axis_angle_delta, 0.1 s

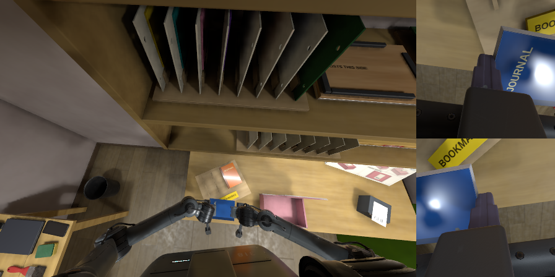R 105 -156 116, 0 5 -100, -18 -98 -5, 0. L 135 6 116, 0 -4 -100, -17 -98 4, 0. Base. Head -5 69. Camera 216 -5 1008, 36 -3 -93, -9 -100 0

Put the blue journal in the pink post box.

right position: 0.3 1.2 0.4; rotation: 0.92 -0.40 0.04 2.5; gripper: 0.0
left position: -0.3 -1.3 0.3; rotation: -0.92 0.40 -0.02 2.4; gripper: 0.0
base: -0.1 -0.6 -0.2
